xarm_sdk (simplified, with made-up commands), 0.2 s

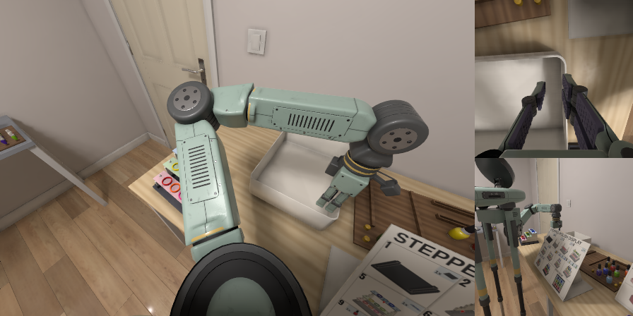R 468 -241 946, 0 1 -100, -82 57 0, 27. Base. Camera 236 4 1348, 69 3 -73, 5 -100 0
arm.set_servo_cartesian([467.7, -241.2, 945.7, 179.9, 0.4, -124.4])
arm.set_gripper_position(190)
base.move(0.0, 0.0, 0.0)

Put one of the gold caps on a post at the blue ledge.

arm.set_servo_cartesian([448.2, -293.7, 939.1, 180.2, 0.0, -124.4])
base.move(0.0, 0.1, 0.0)
